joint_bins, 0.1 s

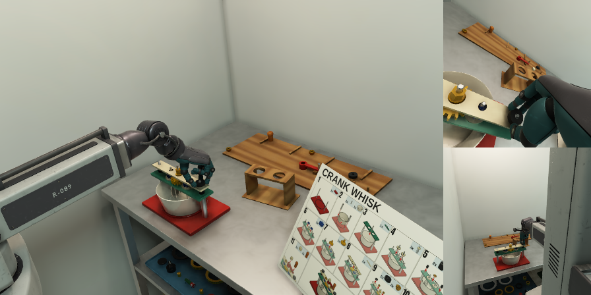R joints -12 91 7 -11 -56 19, 638 112 1009, 0 1 -100, 100 -7 0, 20, tips 7 29 121, 26 59 122, 1 68 124, -8 28 69, -17 31 58. Torso joints 696. Base. Camera 176 -913 1701, 42 78 -47, 84 -52 -11

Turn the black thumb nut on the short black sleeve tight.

128 131 128 128 125 127 55 128 127 128 128 129 128 128 128 128 128 128 128 128 127 128 128 128 128 128
